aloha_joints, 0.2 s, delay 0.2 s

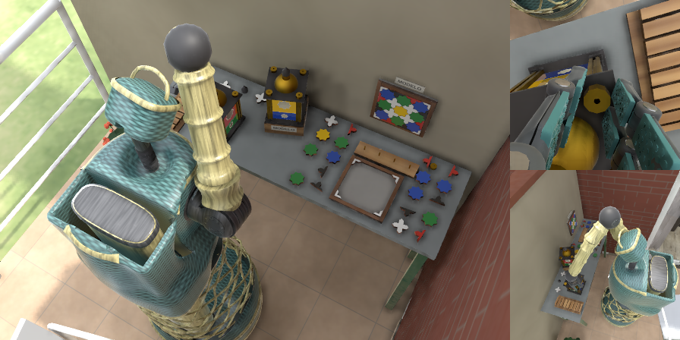R joints 164 -13 44 122 -3 -37 81, 449 159 183, 0 0 -100, 54 84 0, 28. Torso joints 616. Base. Camera -401 -694 1678, 40 29 -87, 49 -87 -6
[2.855, -0.233, 0.768, 2.136, -0.061, -0.638, 1.415, 0.25, 0.616, 0.000, 0.000, 0.000]

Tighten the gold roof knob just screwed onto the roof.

[2.800, -0.158, 0.819, 2.130, -0.234, -0.677, 1.191, 0.25, 0.616, 0.000, 0.000, 0.000]
